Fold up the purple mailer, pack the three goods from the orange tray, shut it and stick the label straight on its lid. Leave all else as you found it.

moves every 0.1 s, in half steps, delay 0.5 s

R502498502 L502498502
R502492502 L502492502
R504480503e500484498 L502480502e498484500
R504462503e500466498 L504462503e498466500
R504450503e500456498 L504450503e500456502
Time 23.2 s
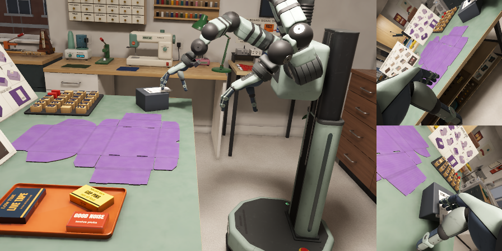C520 R486588588500600500400500507081t513490603i518589604m503590605r489590602e546519639 L543574492499600500600501494081t513510603i518411604m503410605r489410602e570486534

R504450503e500458498 L504448503e501456504
R502454500e500460498 L502452500e500458502
R502460502e498462498 L502460500e494462497
R502474502e496470497 L502476502e489468490
L502490502
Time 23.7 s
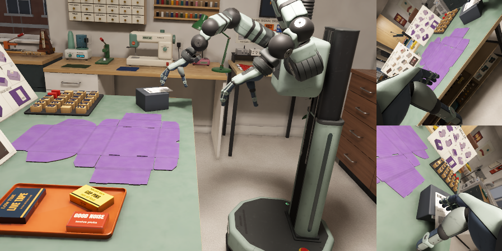C520 R486581588500600500400500507081t513490603i518589604m503590605r489590602e547513639 L543567492499600500600501494081t513510603i518411604m503410605r489410602e571480535

hold
hold
hold
hold
B501502501
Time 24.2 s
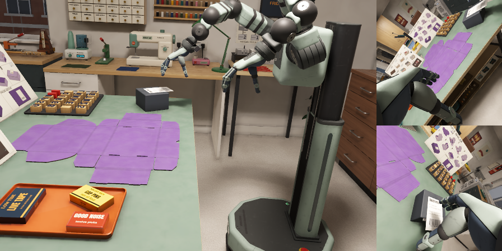C520 R486573588500600500400500507081t513490603i518589604m503590605r489590602e546504639 L543559492499600500600501494081t513510603i518411604m503410605r489410602e570471534

B504507503
B508516506
B512525510
B517534514
B521542517
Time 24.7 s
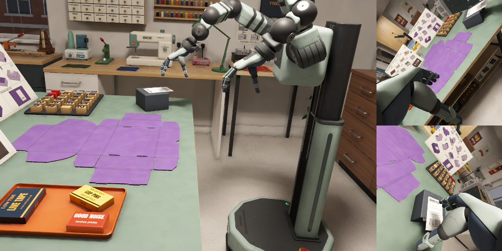C520 R486573588500600500400500507081t513490603i518589604m503590605r489590602e546504638 L543559492499600500600501494081t513510603i518411604m503410605r489410602e570471534

B524549520
B526554522
B528557524
B529560525
B530562525
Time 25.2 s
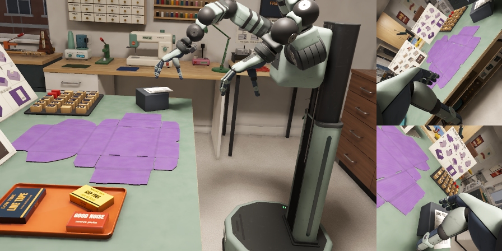C520 R479573569500600500400500503081t513490603i518589604m503590605r489590602e537504621 L539559475499600500600501498081t513510603i518411604m503410605r489410602e565472518

B530562525
B529560524
B527557523
R503498504 B525553522
B523548520
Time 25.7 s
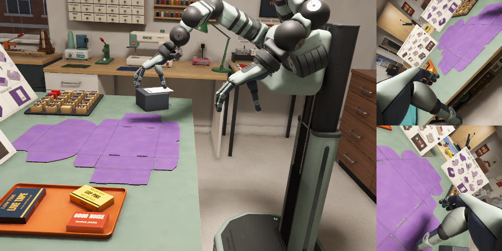C520 R466573526500600500400500494081t513490603i518589604m503590605r489590602e519504583 L534559438499600500600501507081t513510603i518411604m503410605r489410602e556471483

B520541517
B517532513
B513524510
B508515506
B503507503
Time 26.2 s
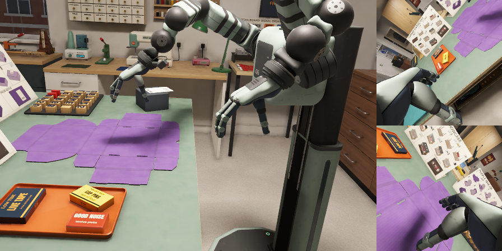C520 R457573484500600500401500486081t513490603i518589604m503590605r489590602e505504546 L532559401499600500599501515081t513510603i518411604m503410605r489410602e550471449

hold
hold
hold
hold
hold
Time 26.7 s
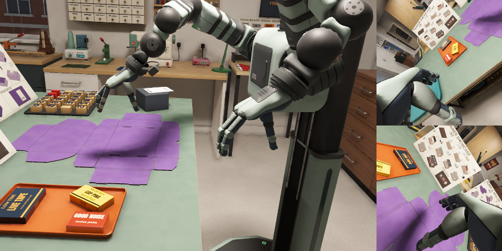C520 R454573467500600500402500482081t513490603i518589604m503590605r489590602e500504531 L532559387499600500598501518081t513510603i518411604m503410605r489410602e549471436

hold
hold
hold
hold
hold
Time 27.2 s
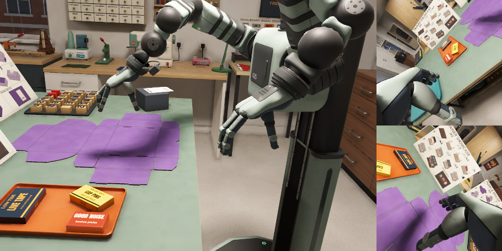C520 R454573467500600500402500482081t513490603i518589604m503590605r489590602e500504531 L532559387499600500598501518081t513510603i518411604m503410605r489410602e549471435

R505506535500488500500 L468512542500510500500
R509512570500476500500 L434524582500522500500
R508516590498470502500 L417528606500528500500
R508516590498470502500 L417528606500528502500e464516556
R511516584500470500500 L420532600500526502500e468518556
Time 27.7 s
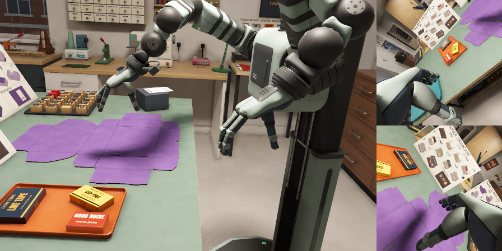C520 R454573467500600500402500482081t513490603i518589604m503590605r489590602e500504531 L532559388499600500598501518081t513510603i518411604m503410605r489410602e549471435

R514514579500470500500 L423532595502526502500e474516555
R514514579500470500500 L424532597502526500500e483514550
R511516582500472500500 L422530599502528500500e497504536
R511516582500472500500 L420530600500528502500e504498519
R511516582500470500500 L420530600500526502500e504498501
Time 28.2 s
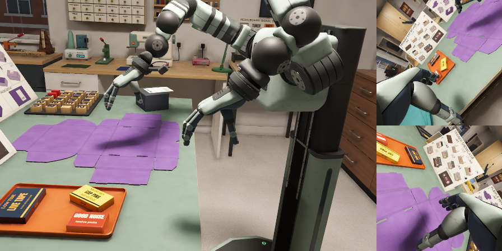C520 R456577488499600500409499459081t513490603i518589604m503590605r489590602e495504558 L512567412499600500600501496081t513510603i518411604m503410605r489410602e539475450

R511516582500470500500 L420530598502526502500e496502485
R511518580500470500500 L420530598502528502500e485510474
R512524576500472502500 L420530598502528502500e470522484
R510532572500474502500 L420532596500526502500e459534488
R508548558500478500500 L427546591500524502500e446550499
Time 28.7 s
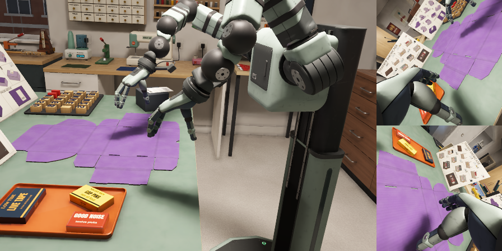C520 R460582509499600499423499436081t513490603i518589604m503590605r489590602e500509586 L491576437500600500596500472081t513510603i518411604m503410605r489410602e538476458

R505564541500484498500 L435564580502522502500e438566496
R501576520500492500500 L459592551500516500500e433580487
R501576504 L483608520
R504548497 L500576502
L506528499
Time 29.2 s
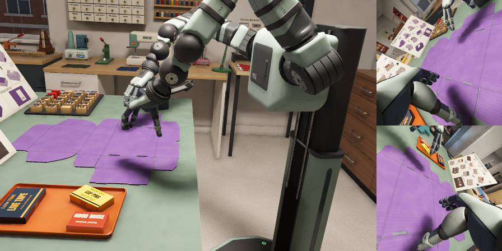C520 R462590528499600499441498419081t513490603i518589604m503590605r489590602e509518606 L469585463499600500587501450081t513510603i518411604m503410605r489410602e530483455

R504498501
hold
hold
hold
R501498496 L501500496
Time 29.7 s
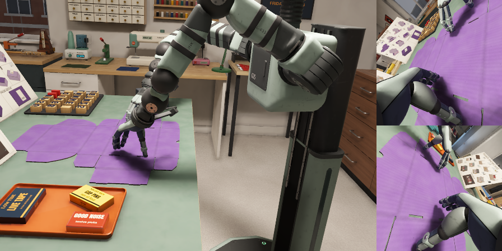C520 R462604531499600499444498417081t513490603i518589604m503590605r489590602e508525606 L463604470499600501583501444081t513510603i518411604m503410605r489410602e518498453

R503498494 L501498494
hold
hold
hold
R502506500 L502508500
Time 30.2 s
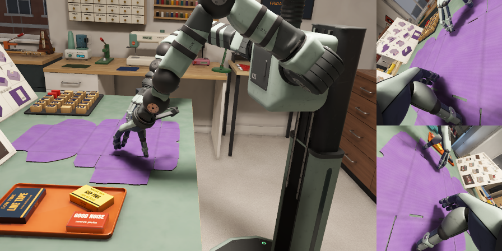C520 R462604531499600499444498417081t513490603i518589604m503590605r489590602e508525606 L463604470499600501583501444081t513510603i518411604m503410605r489410602e518498453

R502514502 L504516501
R502520502 L504520501
R506518501 L504518499
R518510500 L518512498
R528504500 L536510499
R530500500 L546508502
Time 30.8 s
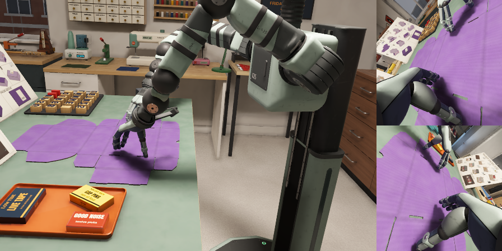C520 R462605531499600499444498417081t513490603i518589604m503590605r489590602e508526606 L463605470499600501583501444081t513510603i518411604m503410605r489410602e518499453

R534498499 L550506501
R534498499 L549506498t503501500m501505502
R534498499 L547506496500500498500m501506502
R533498494 L547506494m501507502
R530498488e500508500 L548506490t503501500m501508502
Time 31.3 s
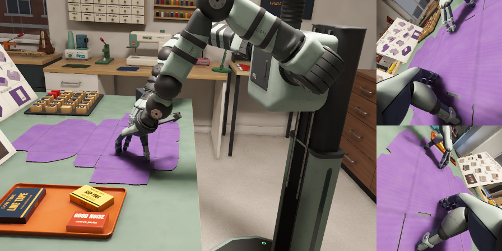C520 R466609531499600499444498417081t513490603i518589604m503590605r489590602e509527608 L467607470498600501583502444081t511510603i518411604m502406604r489410602e518498453

R525498479 L546506488
R520500472 L545506484t503502500m501508502
R512498467 L541506477m501508501
R509498465 L538506473m501508501
R507498465 L531506466t500501500
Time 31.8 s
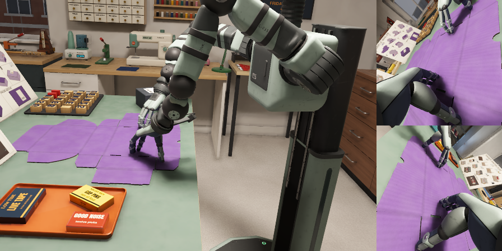C520 R474609531499600498444498417081t513490603i518589604m503590605r489590602e511528610 L478607470497600501583503444081t512510603i518411604m503407605r489410602e520496452

R507498467 L523506461
R505498466 L516508456t498501500m499507501
R504500468 L512506457
R503500478 L508506469
hold
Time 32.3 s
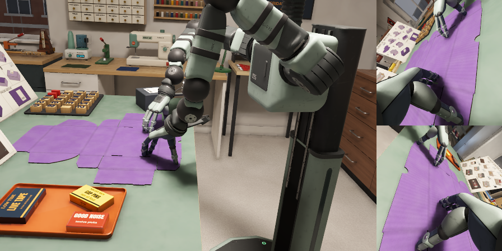C520 R478609523499600499444498417081t513490603i518589604m503590605r489590602e506527604 L487607465497600501583503444081t515511603i518411604m504410605r489410602e521494447

Lm497507502
Lt500499501
hold
Lt500498501m496507502
R492482511502508498500 L491490489499494496500
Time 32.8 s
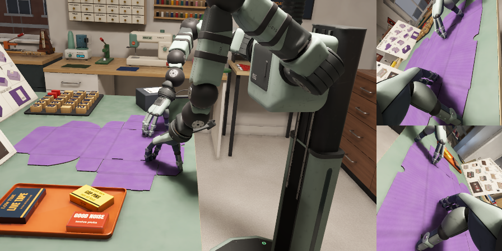C520 R479609516499600499444498417081t513490603i518589604m503590605r489590602e502527599 L489607457497600502582503443081t513512603i518411604m506410605r489410602e522495440

R480452532505520495500 L469462478497486492500
R462442557507534491500 L439448472496476487500m498502500
R447458580508548489500e525474526 L416458464492466485500m501495499
R435474594510558487500e518486519 L401476458492460483500t500501500m502494498
R430482600512560485500 L395484454492458483500
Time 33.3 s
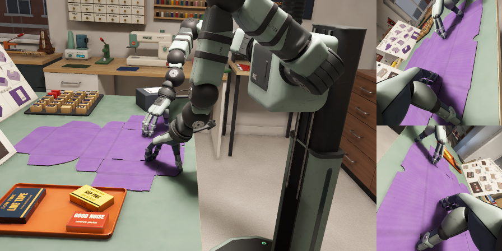C520 R478608517499600499443498418081t513490603i518589604m503590605r489590602e502526599 L489607458498600502582503443081t512511603i518411604m505411606r489410602e522494441

R427496591510550487500 L398500450494464485500
R425518579507536491500 L406520447495474491500m500499500
R442526557505522495500 L431528456497484496500
R472514527 L469516478
hold
